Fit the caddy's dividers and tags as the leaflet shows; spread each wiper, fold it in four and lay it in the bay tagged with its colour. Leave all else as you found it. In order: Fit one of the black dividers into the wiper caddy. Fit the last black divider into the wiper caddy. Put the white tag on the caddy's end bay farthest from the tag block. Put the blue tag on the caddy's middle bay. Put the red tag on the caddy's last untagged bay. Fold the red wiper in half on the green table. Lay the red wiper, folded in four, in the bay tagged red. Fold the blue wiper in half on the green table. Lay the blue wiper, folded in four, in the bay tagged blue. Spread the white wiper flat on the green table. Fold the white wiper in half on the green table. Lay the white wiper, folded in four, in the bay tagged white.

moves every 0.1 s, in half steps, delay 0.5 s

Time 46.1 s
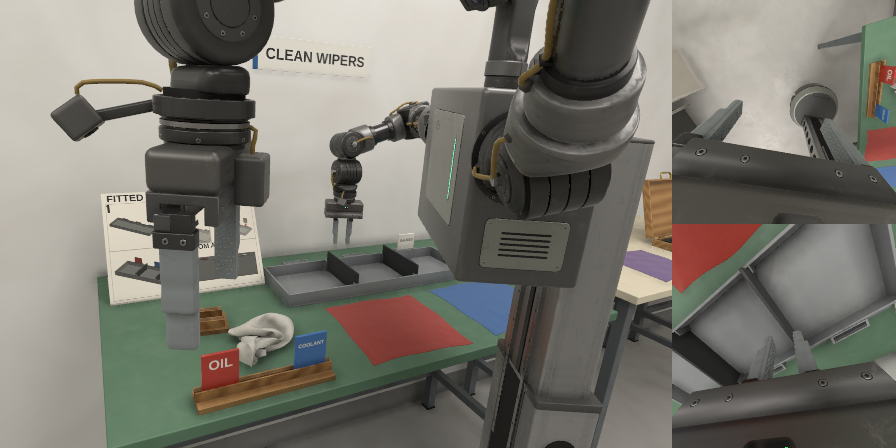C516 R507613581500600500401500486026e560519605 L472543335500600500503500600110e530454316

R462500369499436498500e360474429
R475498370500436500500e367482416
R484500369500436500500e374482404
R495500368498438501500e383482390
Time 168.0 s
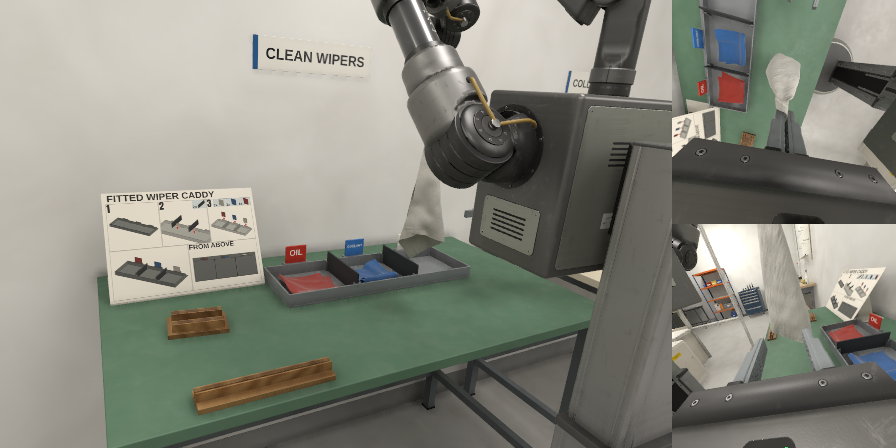C516 R596577549411503455455500589050e713542556 L554522529501600500545500410002e515445477

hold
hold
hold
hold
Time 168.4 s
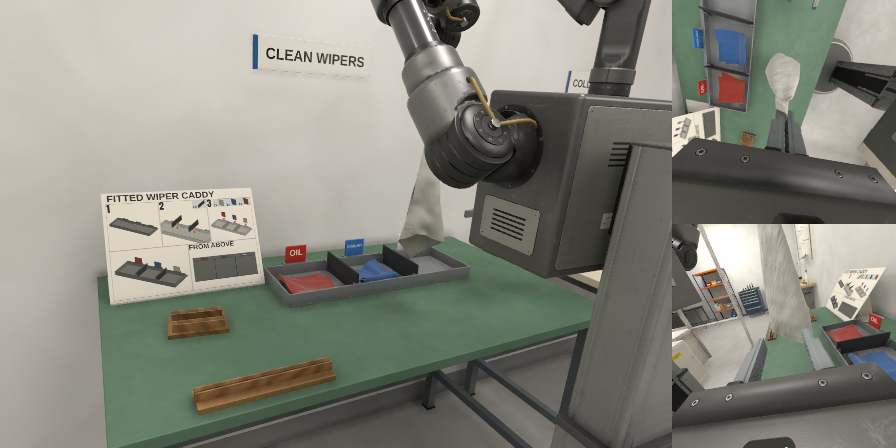C516 R596577549411503455455500589050e713542556 L554522529501600500545500410002e515445477

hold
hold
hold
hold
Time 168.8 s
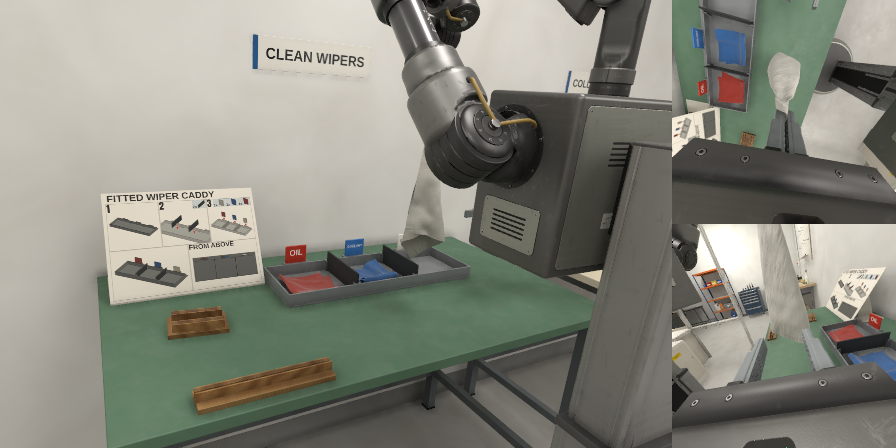C516 R596577549411503455455500589050e713542556 L554522529501600500545500410002e515445477

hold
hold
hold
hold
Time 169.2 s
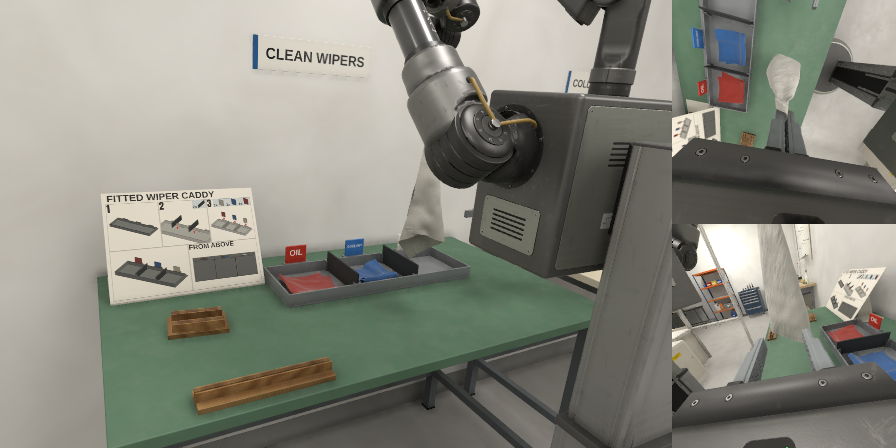C516 R596577549411503455455500589050e713542556 L554522529501600500545500410002e515445477

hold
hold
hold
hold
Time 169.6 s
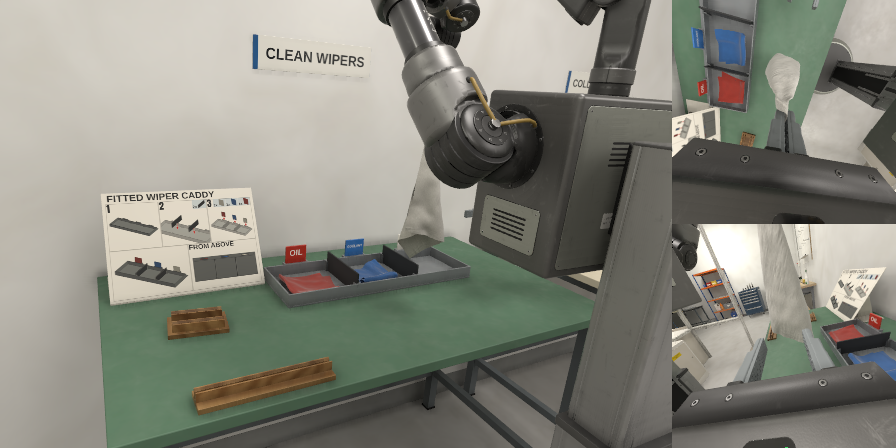C516 R596577549411503455455500589050e713542556 L554522529501600500545500410002e515445477

L500496500500506500500
L500490500500514500500
L500480500500526500500
L500472500500538500500
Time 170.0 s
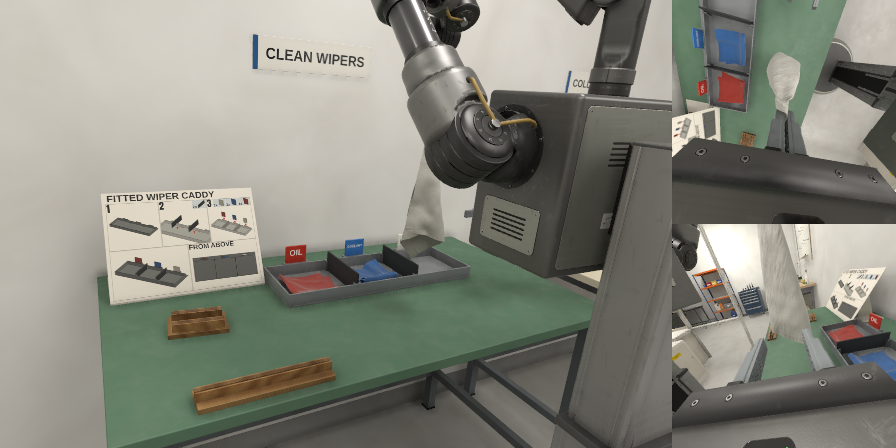C516 R596577549411503455455500589050e713542556 L554522529501600500545500410002e515445477

L500462497500552500500
L499454498501562502500
L500450500501568502500e541466468
L500448500500570503500e546466464
L502446499500572500500e547468466
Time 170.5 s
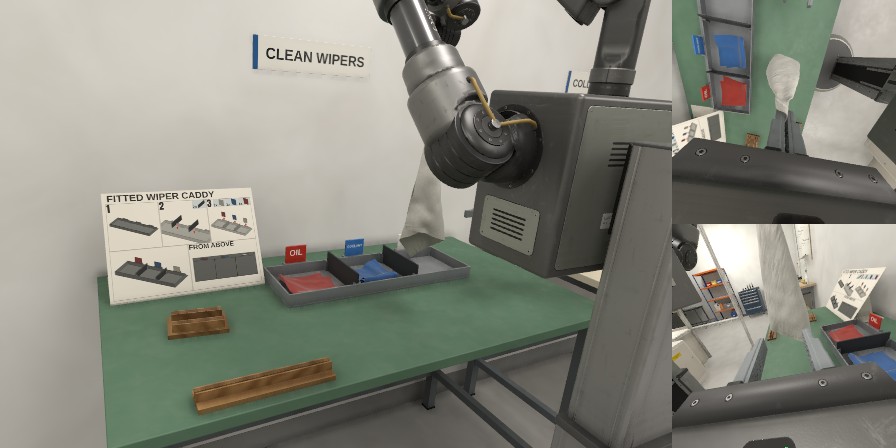C516 R596577549411503455455500589050e713542556 L554520529501600500536500407002e516444476

L502446499500572500500
L499446498500574500500
L497448500500574500500e540482481
L500450500500572500500e537488490
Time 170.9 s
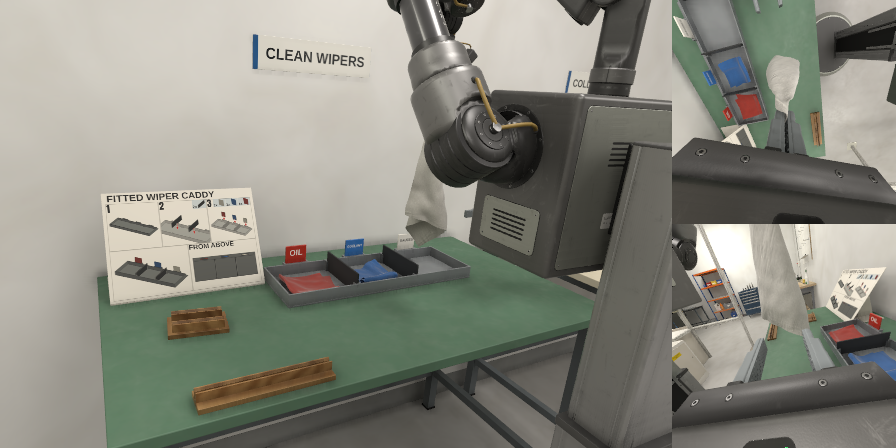C516 R596577549411503455455500589050e713542556 L554512529500600500496500400002e521438471

L500452500500568500500e540490493
L500458500501558502500e541492492
L500466500500548500500e537492490
L502476499500534500500
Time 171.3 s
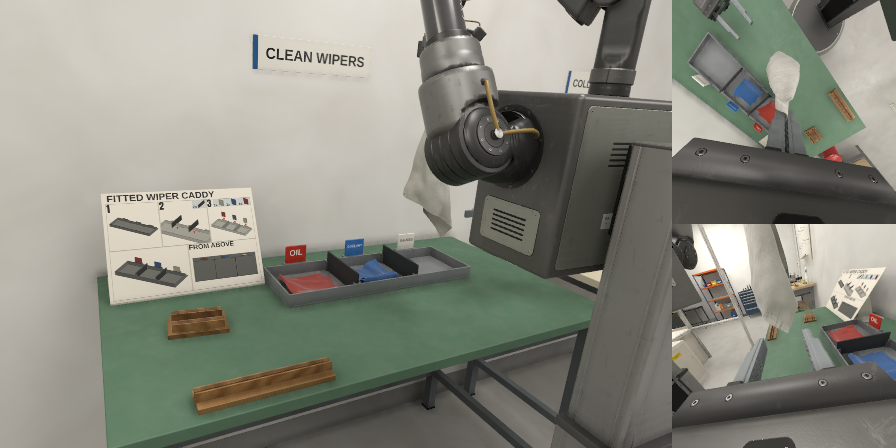C516 R596577549411503455455500589050e713542556 L554500528500600500447500415002e531432464

L499484498500522500500
hold
L497498500500504500500
hold
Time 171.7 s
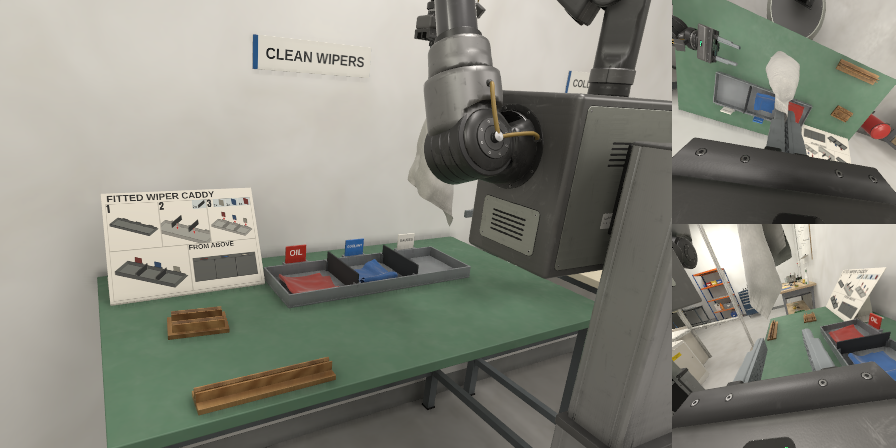C516 R596577549411503455455500589050e713543556 L554491529500600501415500448002e538430461

hold
hold
hold
hold
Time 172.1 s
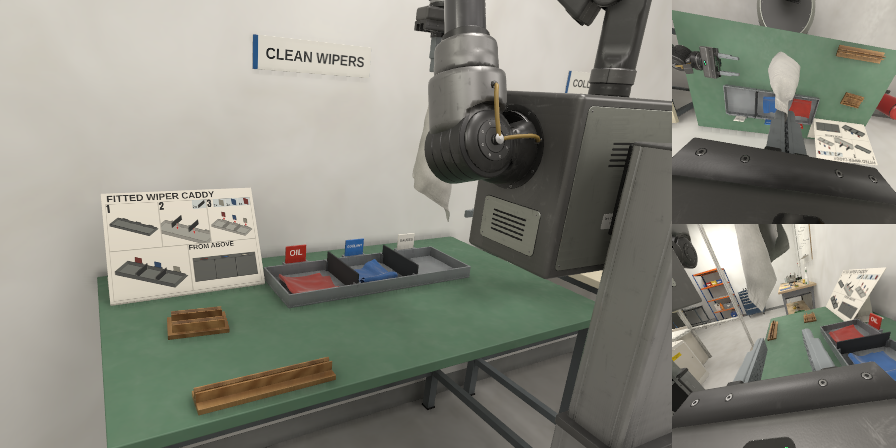C516 R596577549411503455455500589050e713542556 L554487528500600500407500463002e542429459

hold
hold
hold
hold
